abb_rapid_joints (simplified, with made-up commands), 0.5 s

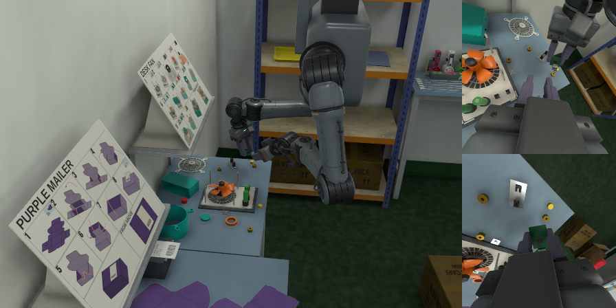R joints -13 3 -6 107 5 -107 41, 304 -238 95, -24 -4 -97, -61 -77 18, 33. L joints -14 16 -70 109 31 -33 6, 242 -118 150, 58 -55 -61, -57 -80 18, 25. Torso joints 601. Base. Camera 101 1527 1134, 13 -85 -51, -99 -15 0
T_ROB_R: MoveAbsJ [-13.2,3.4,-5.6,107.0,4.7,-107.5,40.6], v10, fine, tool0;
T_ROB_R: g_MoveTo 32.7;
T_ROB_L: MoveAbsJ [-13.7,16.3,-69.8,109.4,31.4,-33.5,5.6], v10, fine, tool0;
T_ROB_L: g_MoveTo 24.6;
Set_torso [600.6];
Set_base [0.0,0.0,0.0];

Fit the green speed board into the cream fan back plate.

T_ROB_R: MoveAbsJ [-13.3,3.4,-5.5,107.1,4.7,-107.5,40.5], v10, fine, tool0;
T_ROB_R: g_MoveTo 26.2;
T_ROB_L: MoveAbsJ [-10.6,7.7,-72.6,93.4,30.0,-20.6,8.3], v150, fine, tool0;
Set_base [-0.1,-0.1,0.0];
